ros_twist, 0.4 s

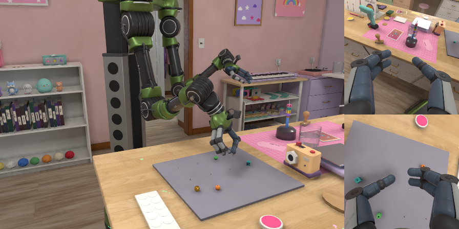R 546 -535 89, 37 -44 -82, -48 -84 24, 24, tips 0 -21 130, 12 20 131, -12 20 131. L 538 136 226, 75 -43 -50, -50 -87 0, 44, tips 0 31 145, 12 -30 146, -12 -30 146. Base. Camera 635 -1369 467, -31 91 -28, 95 32 -2

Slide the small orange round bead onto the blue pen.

right_twist: {linear: {x: -0.022, y: -0.177, z: -0.081}, angular: {x: 0.00, y: 0.00, z: 0.00}}
right_gripper: {position: 0.023}
right_thumb: {thumb_x: 0.000, thumb_y: 0.000, thumb_z: 0.000}
right_index: {index_x: 0.000, index_y: 0.000, index_z: 0.000}
right_middle: {middle_x: 0.000, middle_y: 0.000, middle_z: 0.000}
left_twist: {linear: {x: 0.000, y: -0.001, z: 0.000}, angular: {x: 0.00, y: 0.00, z: 0.00}}
left_gripper: {position: 0.044}
left_thumb: {thumb_x: 0.000, thumb_y: 0.000, thumb_z: 0.000}
left_index: {index_x: 0.000, index_y: 0.000, index_z: 0.000}
left_middle: {middle_x: 0.000, middle_y: 0.000, middle_z: 0.000}
cmd_vel: {linear: {x: 0.000, y: 0.000}, angular: {z: 0.000}}
